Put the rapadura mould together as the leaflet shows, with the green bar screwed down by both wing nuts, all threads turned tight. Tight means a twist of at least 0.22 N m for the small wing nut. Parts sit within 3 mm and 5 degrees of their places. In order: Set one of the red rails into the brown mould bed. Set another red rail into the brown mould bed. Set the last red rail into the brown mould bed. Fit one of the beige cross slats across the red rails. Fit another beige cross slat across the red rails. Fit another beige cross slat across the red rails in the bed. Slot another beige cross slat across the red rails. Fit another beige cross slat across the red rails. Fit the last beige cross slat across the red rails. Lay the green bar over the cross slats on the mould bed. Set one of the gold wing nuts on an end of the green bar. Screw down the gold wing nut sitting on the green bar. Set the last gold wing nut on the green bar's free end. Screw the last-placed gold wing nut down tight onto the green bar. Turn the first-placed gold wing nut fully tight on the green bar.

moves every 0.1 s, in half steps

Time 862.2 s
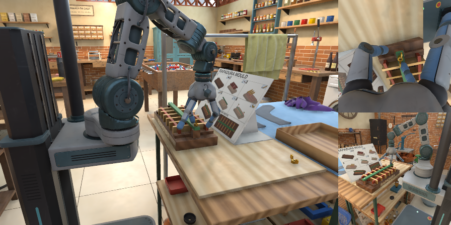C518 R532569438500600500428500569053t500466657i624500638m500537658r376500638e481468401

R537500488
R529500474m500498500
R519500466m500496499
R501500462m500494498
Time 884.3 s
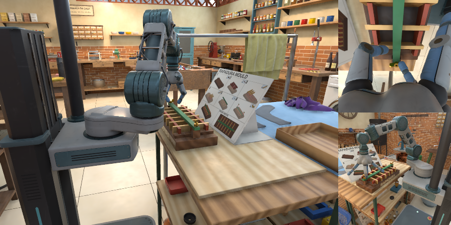C518 R504569520500600500412500547045t500465657i624500638m500529656r376500638e490480453

R498500541m500508502
R516500537500502500500m500507502
R515500526t500505500m500497501
R498500510m500499500
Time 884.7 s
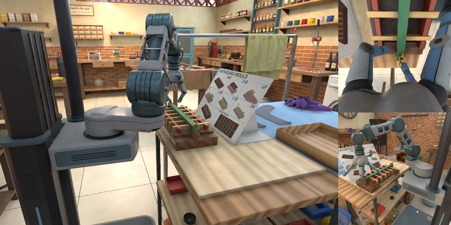C518 R506569527500600499412500548048t500468657i624500638m500535658r376500638e492482459

R481500498t500512500m500499499
R473500496t500507500m500497499
R480500497t500504497i499500501m500487496r501500501
R489500496t500504500i500500499m500496500r500500499
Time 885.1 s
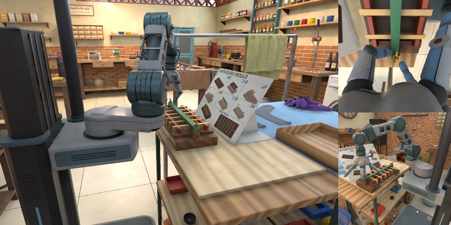C518 R502569526500600500412500548032t500477656i624500639m500528656r377500639e490482459

Rt500503501i500500499m500490501
Ri501500499m500493502r499500499
Rt500504498i500500501m500494498r500500501
Rt500515493i498500502m500481490r502500502
